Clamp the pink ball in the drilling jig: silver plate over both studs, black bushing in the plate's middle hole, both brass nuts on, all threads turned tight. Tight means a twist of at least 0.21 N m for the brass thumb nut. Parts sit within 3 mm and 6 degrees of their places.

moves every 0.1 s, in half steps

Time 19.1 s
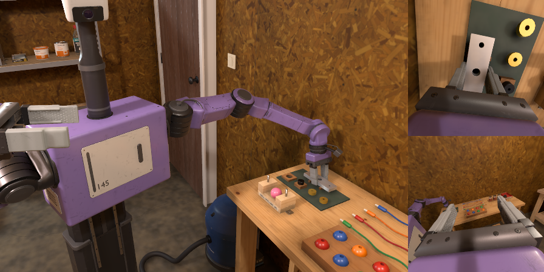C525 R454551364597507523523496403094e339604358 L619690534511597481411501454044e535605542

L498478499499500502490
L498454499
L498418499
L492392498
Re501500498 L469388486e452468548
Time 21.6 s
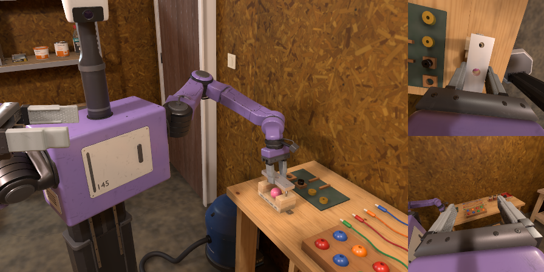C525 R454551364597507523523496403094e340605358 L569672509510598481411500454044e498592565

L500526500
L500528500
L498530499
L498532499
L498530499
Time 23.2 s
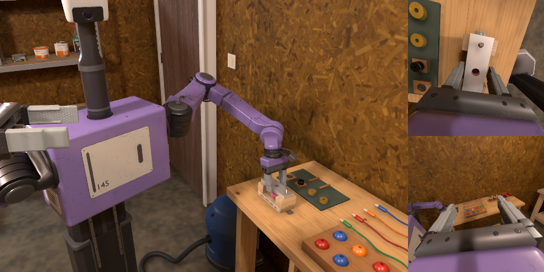C525 R454551364597507523523496403094e340605358 L569680509511597481411501454053e500595565

L502488501
L502466501
L505442504498490499500e482486503
L512424508496474499500e473484506
L533430523492452498500
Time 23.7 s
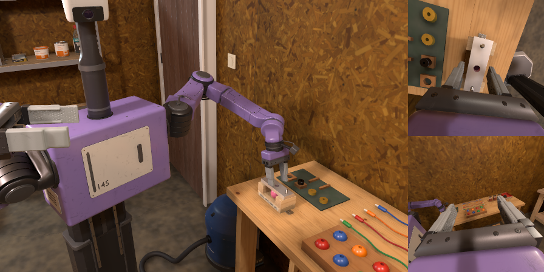C525 R454551364597507523523496403094e340604358 L570672509513597481415501448053e498593565

L560454542491430495500
L585484562492416493500
L603510574492410491500
L609528580493410489500
L607538580495412488500e543520488
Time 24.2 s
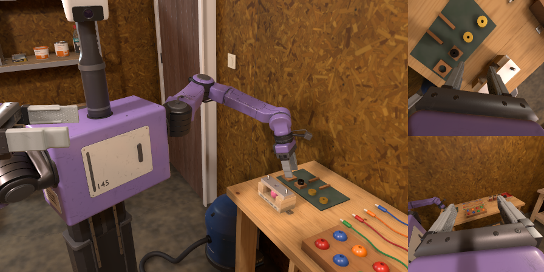C525 R454551364597507523523496403094e340604358 L585670520525596485450500414053e499596565

L595540572497420489500
L578534560499434489500
L554526542499454491500
L530514524500474494500
L513508512
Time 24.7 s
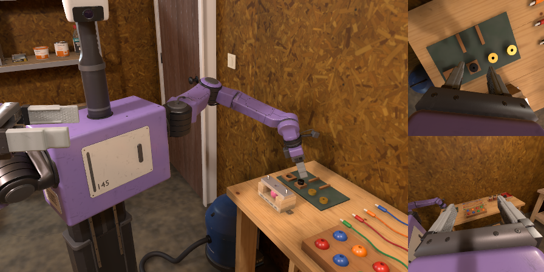C525 R454551364597507523523496403094e340604358 L599676531535594496489500401053e506599563

hold
hold
hold
hold
L500524500
L500546500
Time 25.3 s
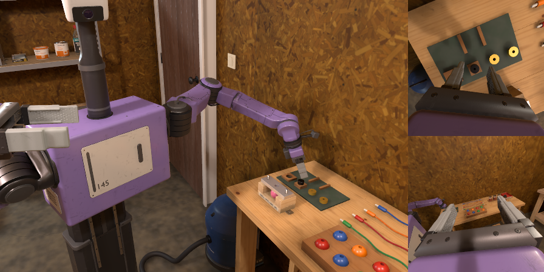C525 R454551364597507523523496403094e340604358 L600677531535593497490500400053e506599563

L500562500
L503562499
L502546501
L500528500
hold
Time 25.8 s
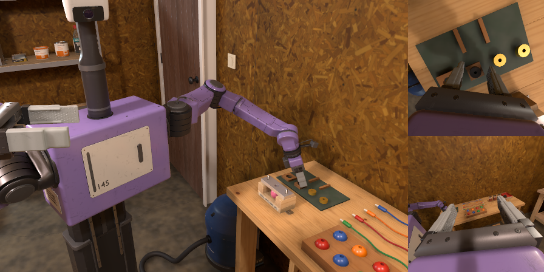C525 R454551364597507523523496403094e340604358 L600687531535594497490500400053e509601562

hold
hold
hold
L500498500500498500460
L500498500500498500460
L500498500500500500460
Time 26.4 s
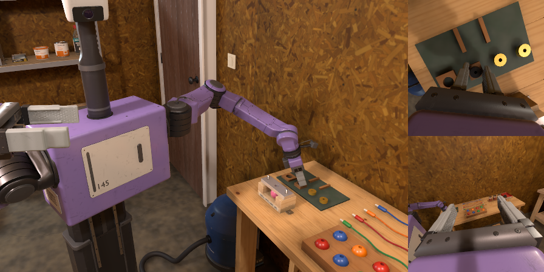C525 R454551364597507523523496403094e340604358 L600687531535593497491500400033e509601562

L500500500500500500476
L500496500
L500478500
L500452500
L498418499
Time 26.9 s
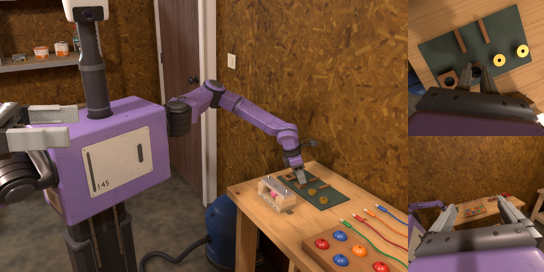C525 R454551364597507523523496403094e340604358 L600685531535593497491500400024e509601562

L490392493e472474510
L466394475
L435412453
L408444432
L393472419
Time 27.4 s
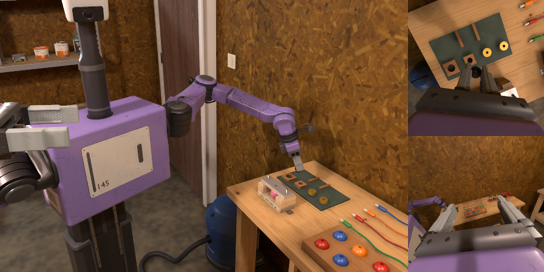C525 R454551364597507523523496403094e340604358 L594668527536593497491500400024e500596565

L388492415
L392502418499500502500
L406504431e474488502
L429504446
L456502465
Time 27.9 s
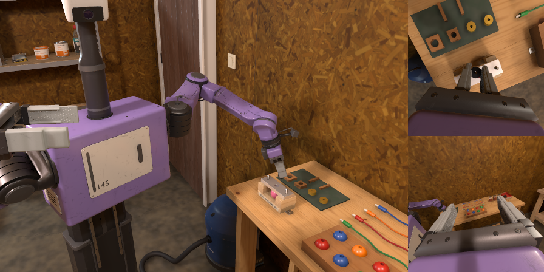C525 R454551364597507523523496403094e340605358 L573666511535593497491500400024e493594567

L476502482
hold
hold
hold
L500500500
L500502500
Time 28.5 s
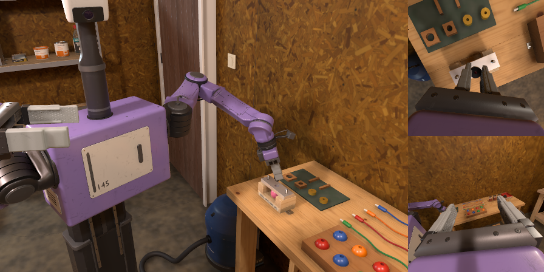C525 R454551364597507523523496403094e340605358 L570667509535594497491500400024e492594567

L500514500
L501528498
L500534500
L500534500
L500532500
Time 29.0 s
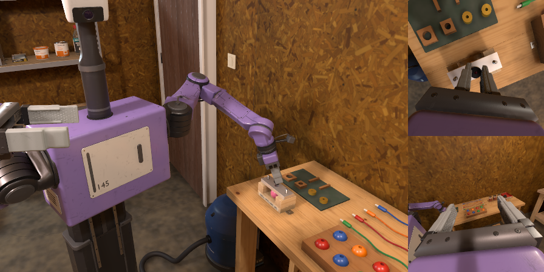C525 R454551364597507523523496403094e340605358 L570671509535594497491500400024e494595567

L498528499
L501520498
hold
L500504500
hold
hold
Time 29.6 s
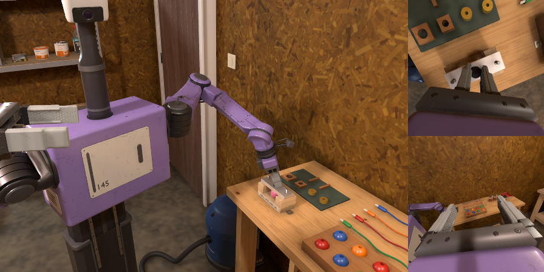C525 R454551364597507523523496403094e340605358 L570675509535594497491500400024e495596566

L500502500500500500523
hold
hold
hold
L500488500
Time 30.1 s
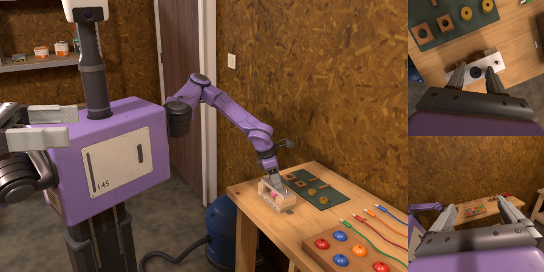C525 R454551364597507523523496403094e340605358 L570675509535594497491500400047e495596566

L500468500500498500500
L513454506500486506500
L536450513500464515500
L566466518499446523500
L593490523497434529500e607508466
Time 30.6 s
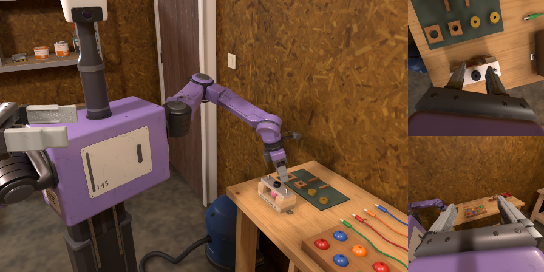C525 R454551364597507523523496403094e340605358 L576668511528596503509500400047e499596565

L612518524495430530500
L618538526490426531500
L614552525489428528500
L606558523488430526500
L593556518487438521500
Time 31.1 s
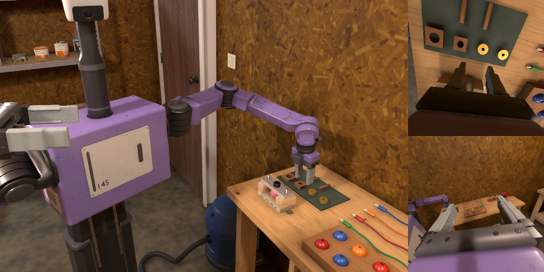C525 R454551364597507523523496403094e340604358 L596675515508600505550500414047e522600555

L573548514489450515500
L551534510493466510500
L529518507
L513508504
hold
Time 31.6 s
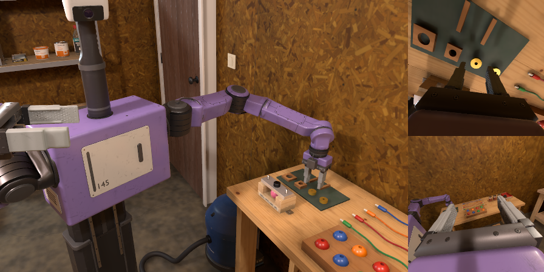C525 R454551364597507523523496403094e340604358 L606681517499600500569501427047e531603546

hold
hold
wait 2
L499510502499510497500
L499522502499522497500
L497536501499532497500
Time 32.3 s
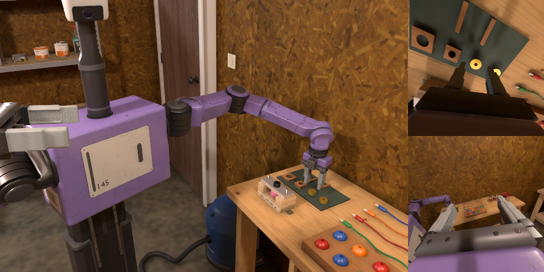C525 R454551364597507523523496403094e340604358 L606682517500600500566500425047e531603546

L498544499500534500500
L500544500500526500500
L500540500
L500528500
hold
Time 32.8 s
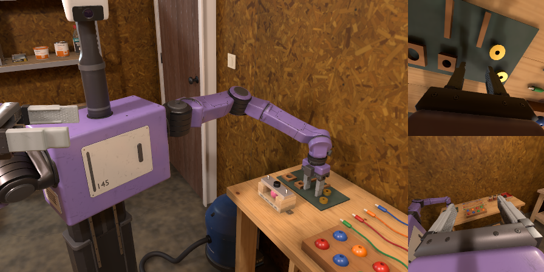C525 R454551364597507523523496403094e340604358 L606690517500600500553500415047e533604544

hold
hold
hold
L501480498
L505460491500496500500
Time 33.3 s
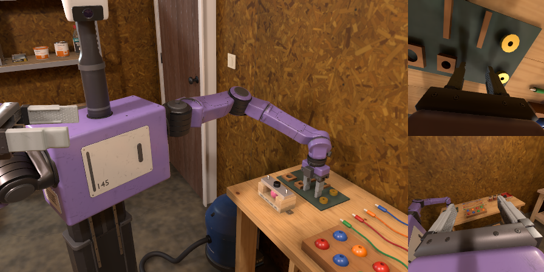C525 R454551364597507523523496403094e340604358 L606691517500600500553500415047e533604544

L516456467500476500500
L529468440500454500500
L536490423500442500500
L538510424500444500500
L527528446500460500500
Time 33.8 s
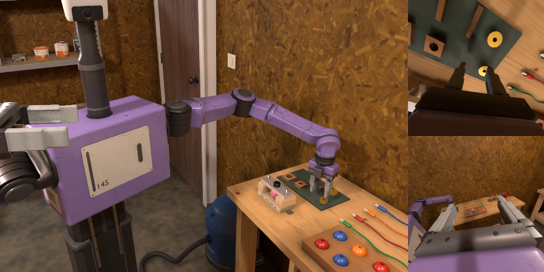C525 R454551364597507523523496403094e340604358 L611686508500600500573500432047e537604539

L514538469
L504532487500490500500
L501520496
hold
hold
